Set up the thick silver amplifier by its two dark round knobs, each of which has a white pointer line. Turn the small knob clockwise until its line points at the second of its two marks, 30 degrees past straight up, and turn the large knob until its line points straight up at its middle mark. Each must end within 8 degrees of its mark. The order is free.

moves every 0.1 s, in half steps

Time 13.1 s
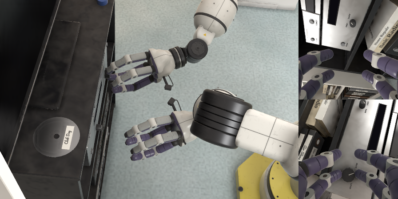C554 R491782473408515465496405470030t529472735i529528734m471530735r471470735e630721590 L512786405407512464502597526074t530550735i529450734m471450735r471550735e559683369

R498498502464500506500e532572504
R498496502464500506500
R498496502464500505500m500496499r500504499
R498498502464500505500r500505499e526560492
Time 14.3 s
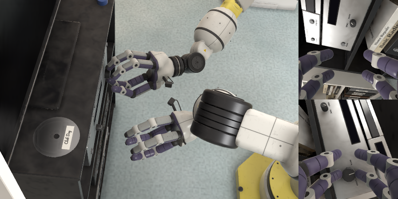C554 R491779473408488463502403526030t529472735i529528734m471530735r471471734e640746587 L512786405407512464502597526074t530550735i529450734m471450735r471550735e559683369

Rt500494500i500506500m500499499r500499499
R500500502t500482500i500518500m500513499r500485499
R504500502t500477500i500524500m500524499r500474499e498496502
R514500499i500518500m500523499r500477500e502496504
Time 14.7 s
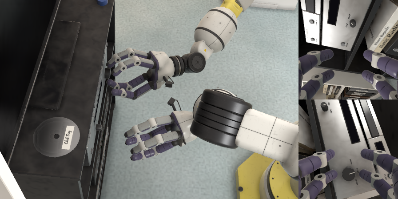C554 R492779473408488463502403526071t529451735i529548735m471546734r471453734e640746588 L512786405407512464502597526074t530550735i529450734m471450735r471550735e559683369

R526500496m500512501r500489501e509500507
R546500495m500503501e519502515
R566502493e528504522
R578498495m500499500e536506526
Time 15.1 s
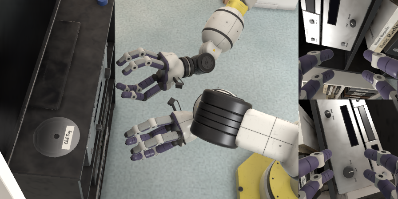C554 R503779472408489464502403525079t529448735i529553735m471553735r471447735e644746591 L512786405407512464502597526074t530550735i529450734m471450735r471550735e559683369

R584500494e538508525
R570498495498500502500e531508518
R548498495e521506511
R522498496
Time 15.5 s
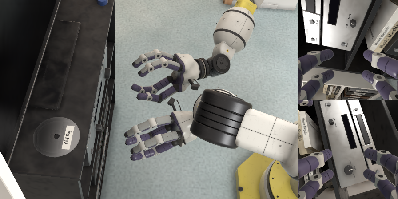C554 R516779471407489464501403526080t529448735i529553735m471553735r471447735e651747596 L512786405407512464502597526074t530550735i529450734m471450735r471550735e559683369

hold
hold
R500500498
hold
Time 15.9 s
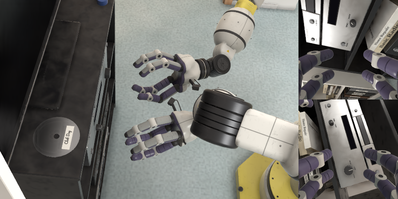C554 R517779471408488464502403526080t529448735i529553735m471553735r471447735e651747596 L512786405407512464502597526074t530550735i529450734m471450735r471550735e559683369

hold
hold
hold
hold
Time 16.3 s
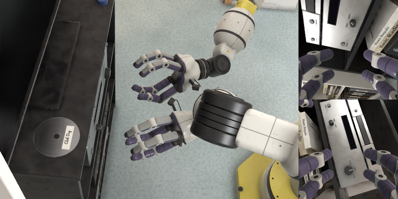C554 R517779471408488464502403526080t529448735i529553735m471553735r471447735e651747596 L512786405407512464502597526074t530550735i529450734m471450735r471550735e559683369

hold
hold
hold
hold
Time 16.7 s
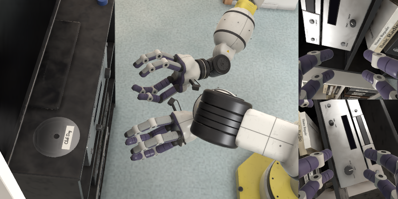C554 R517779471408488464502403526080t529448735i529553735m471553735r471447735e651747596 L512786405407512464502597526074t530550735i529450734m471450735r471550735e559683369

done
